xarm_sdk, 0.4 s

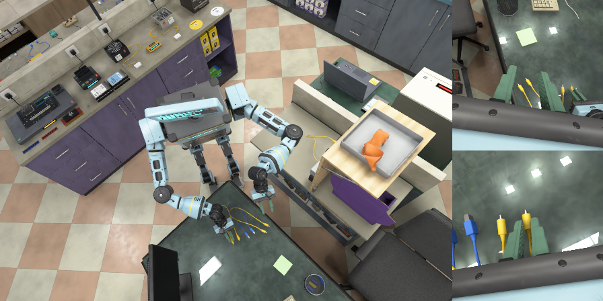R 651 -55 18, 66 11 -75, 16 -99 0, 12. L 630 183 283, 67 -4 -74, -6 -100 0, 34. Base. Camera 975 64 1677, -47 2 -88, 30 94 -14
right.set_servo_cartesian([650.8, -54.7, 17.8, 179.9, -41.7, 9.5])
right.set_gripper_position(89)
left.set_servo_cartesian([629.9, 182.5, 283.3, 180.0, -42.3, -3.2])
left.set_gripper_position(265)
base.move(0.0, 0.0, 0.0)

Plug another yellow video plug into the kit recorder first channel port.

right.set_servo_cartesian([644.4, -68.6, 52.6, 180.2, -41.9, 9.3])
right.set_gripper_position(3)
left.set_servo_cartesian([623.4, 126.4, 257.7, 179.7, -42.6, 0.2])
